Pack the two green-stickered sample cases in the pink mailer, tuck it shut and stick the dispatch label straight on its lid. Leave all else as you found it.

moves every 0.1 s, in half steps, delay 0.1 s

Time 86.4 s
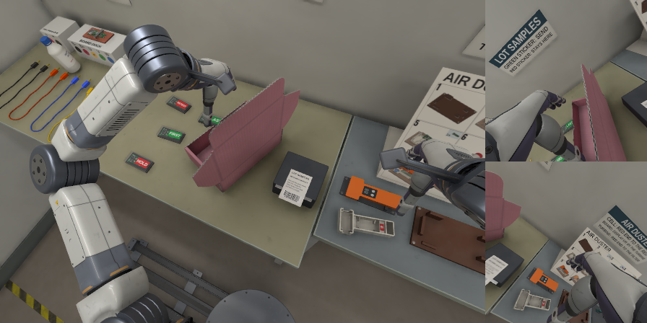C562 R564609298500600500544500590096t515488623i521606624m504606625r487607622l472604602e608591221 L475609350500600500456500410096t515512623i521394624m504394625r487393622l472396602e398607311

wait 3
R500502500e502496500 Le498496499
Re504494499 Le496494499
Re504492499 L500502500e494492500
Re506490499 Le494492500
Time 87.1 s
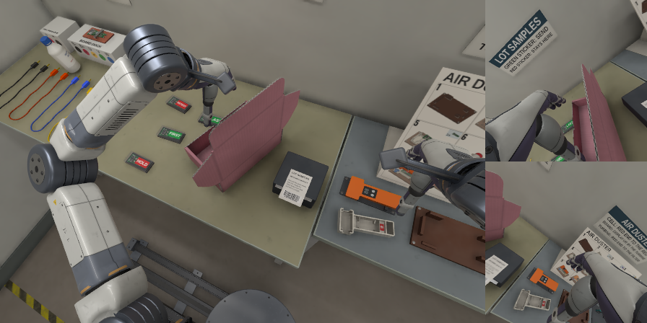C562 R564609298500600500544500590096t515488623i521606624m504606625r487607622l472604602e609590220 L475609350500600500456500410096t515512623i521394624m504394625r487393622l472396602e397606311

Re506488499 Le491490498
Re506488499 Le491488498
Re506486499 Le491486498
Re508484498 Le489484499
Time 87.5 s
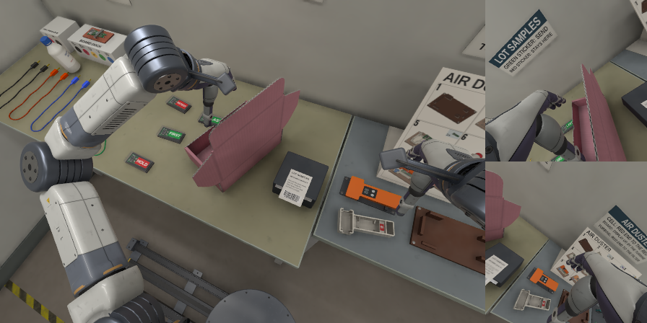C562 R564609298500600500544500590096t515488623i521606624m504606625r487607622l472604602e610587220 L475610350500600500456500410096t515512623i521394624m504394625r487393622l472396602e395604310

Re508482498 Le489482497
Re508480498 L500502500e489482497
Re508480498 Le487480497
R500502500e508478500 Le487478497
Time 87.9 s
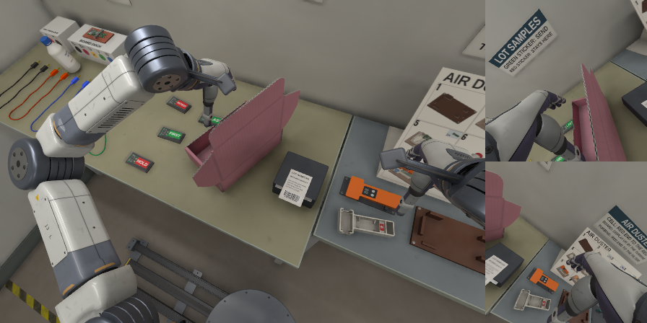C562 R564609298500600500544500590096t515488623i521606624m504606625r487607622l472604602e611583220 L475610350500600500456500410096t515512623i521394624m504394625r487393622l472396602e393600310

Re508476500 Le486476495
Re508476500 Le486474495
Re508476500 Le488472495
Re508474500 Le488472495
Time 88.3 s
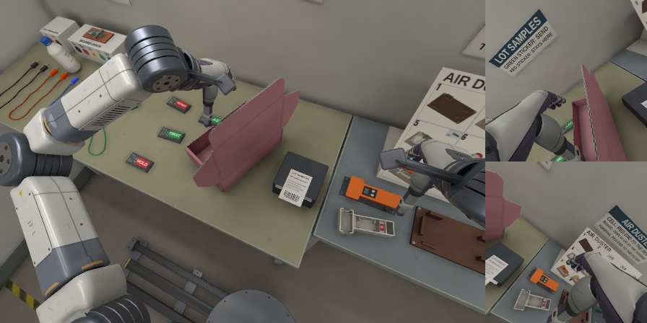C562 R564609298500600500544500590096t515488623i521606624m504606625r487607622l472604602e613578220 L475610350500600500456500410096t515512623i521394624m504394625r487393622l472396602e390594309

Re508474500 Le488472495
Re506474500 Le488470495
Re506476500 Le490472494
Re506476500 Le490472494
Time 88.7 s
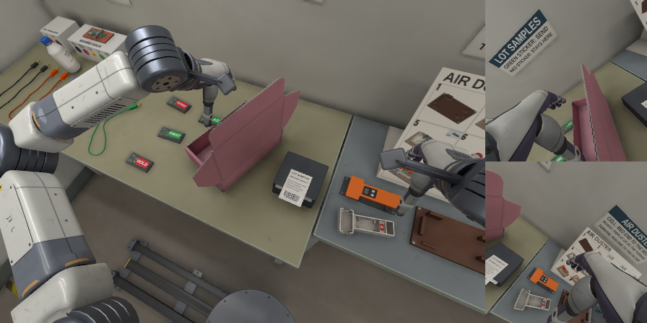C562 R564610298500600500544500590096t515488623i521606624m504606625r487607622l472604602e614572220 L475610350500600500456500410096t515512623i521394624m504394625r487393622l472396602e388588308

Re504476501 Le490470494
Re504478501 Le493474496
Re504480501 Le493476498
Re504478501 Le493474496
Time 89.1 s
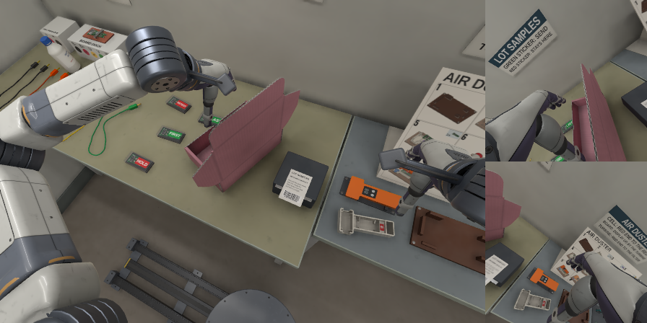C562 R564610298500600500544500590096t515488623i521606624m504606625r487607622l472604602e615568220 L475610350500600500456500410096t515512623i521394624m504394625r487393622l472396602e386582307

Re504478501 Le493472496
Re504478501 Le495472497
Re503478503 Le495472497
Re503476503 Le495470497
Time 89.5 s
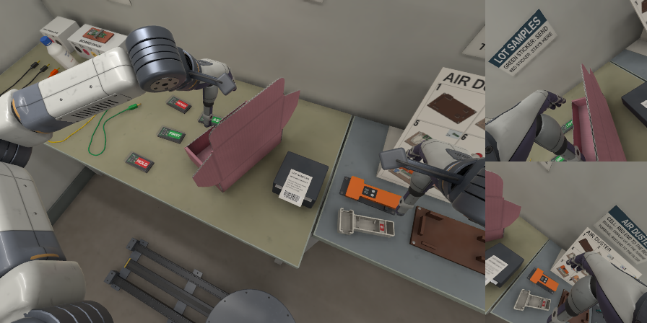C562 R564610298500600500544500590096t515488623i521606624m504606625r487607622l472604602e616563221 L475610350500600500456500410096t515512623i521394624m504394625r487393622l472396602e385576306

Re503476503 Le495468497
Re503476503 Le495468497
Re503476503 Le495468497
Re502478501 L500500500e496470499
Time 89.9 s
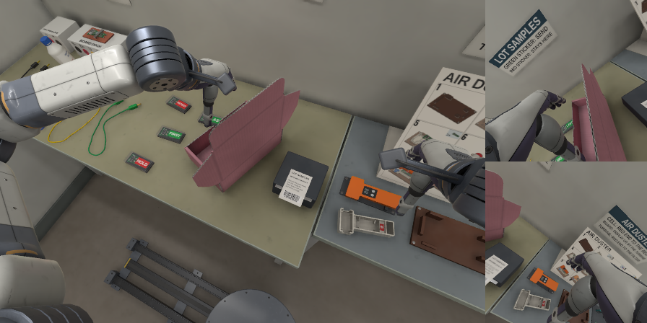C562 R564610298500600500544500590096t515488623i521606624m504606625r487607622l472604602e617558221 L475610350500600500456500410096t515512623i521394624m504394625r487393622l472396602e384570305

Re500482502 Le498474499
R500498500e500486502 Le498480499
Re500486502 Le500482498
Re500486502 Le500484500
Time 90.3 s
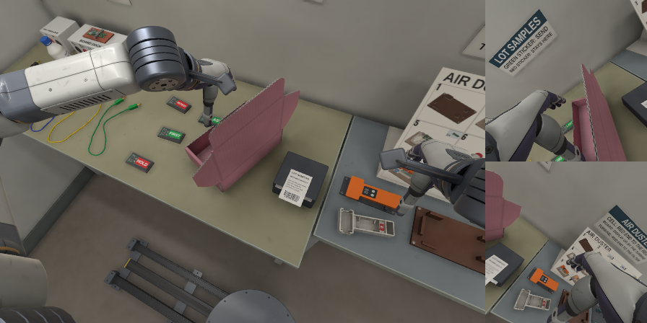C562 R564609299500600500544500590096t515488623i521606624m504606625r487607622l472604602e617554222 L475610350500600500456500410096t515512623i521394624m504394625r487393622l472396602e384565305

Re500490502 L500498500e500486500
Re500492502 Le500488500
R500498500
Re500494500 Le500492500
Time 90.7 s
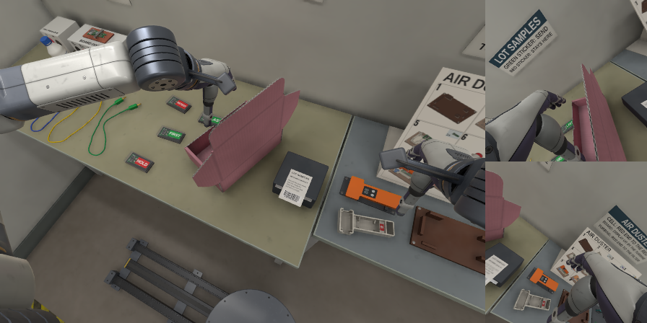C562 R564609298500600500544500590096t515488623i521606624m504606625r487607622l472604602e617553222 L475609350500600500456500410096t515512623i521394624m504394625r487393622l472396602e384563305

Re500494500 Le500494500
hold
hold
hold
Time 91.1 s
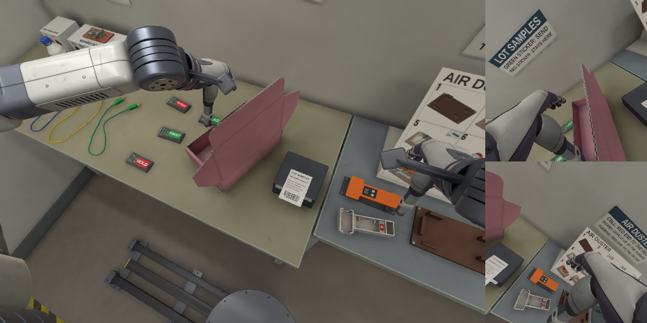C562 R564609298500600500544500590096t515488623i521606624m504606625r487607622l472604602e617552222 L475610350500600500456500410096t515512623i521394624m504394625r487393622l472396602e384562305

hold
B500502500
B500511500
B500524500
B500537500
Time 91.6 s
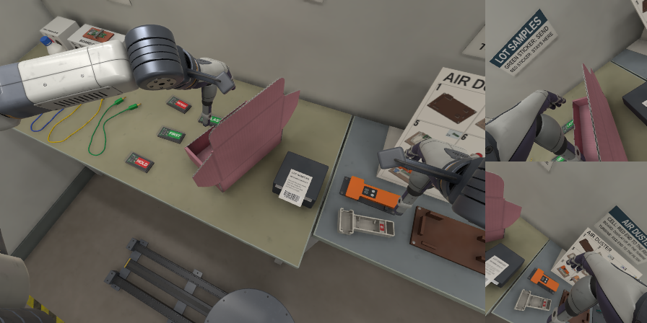C562 R561609300499600500544500590096t515488623i521606624m504606625r487607622l472604602e613552224 L473609352499600500456500410096t515512623i521394624m504394625r487393622l472396602e380562307

B500548500
B500557500
B500562500
B500564500
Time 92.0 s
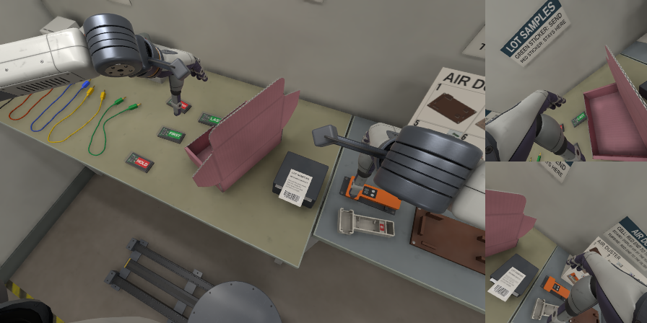C562 R539609310500600500544500590096t515488623i521606624m504606625r487607622l472604602e592552234 L451610363500600500456500410096t515512623i521394624m504394625r487393622l472396602e359562317

B501563499
B501559499
B500553500
B499543500
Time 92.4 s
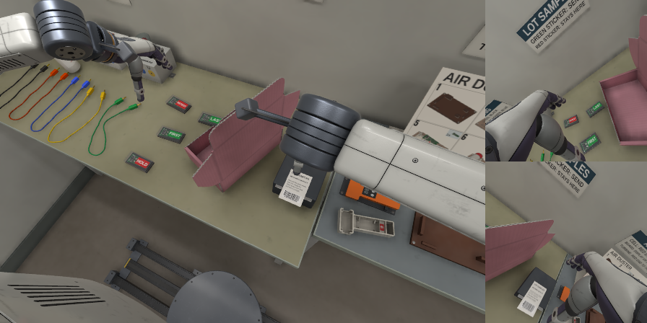C562 R516609322500600500544500590096t515488623i521606624m504606625r487607622l472604602e570552245 L428610374500600500456500410096t515512623i521394624m504394625r487393622l472396602e337562328

B500532500
B501519500
hold
hold
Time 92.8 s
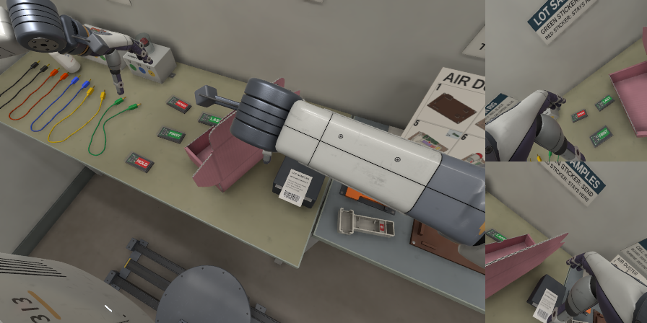C562 R507609326500600500544500590096t515488623i521606624m504606625r487607622l472604602e561552250 L419610378500600500456500410096t515512623i521394624m504394625r487393622l472396602e328562333

hold
hold
hold
hold
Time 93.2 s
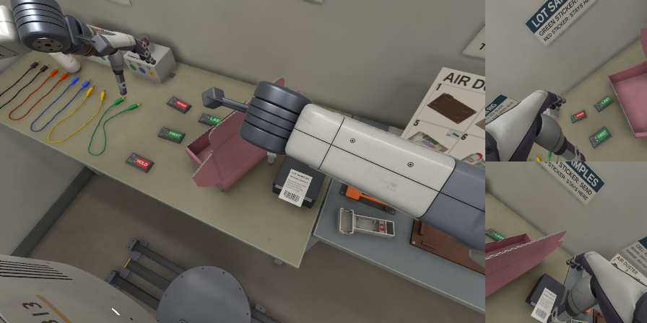C562 R509609325500600500544500590096t515488623i521606624m504606625r487607622l472604602e561552249 L420609377500600500456500410096t515512623i521394624m504394625r487393622l472396602e329562332

hold
hold
hold
hold
